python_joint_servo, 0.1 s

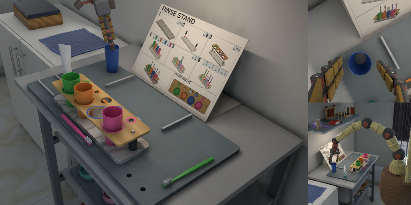R joints 18 30 26 71 -6 42 34, 721 -247 976, 15 -13 -98, -73 -68 -3, 76. Torso joints 258. Base. Camera -259 -968 1519, 73 39 -56, 49 -87 5
arm.servo_j([0.317, 0.531, 0.458, 1.236, -0.108, 0.729, 0.586])
arm.gripper.move(0.076)
torso.move(0.258)
base.move(0.000, 0.000, 0.000)

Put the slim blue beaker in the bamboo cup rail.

arm.servo_j([0.308, 0.560, 0.472, 1.225, -0.156, 0.701, 0.628])
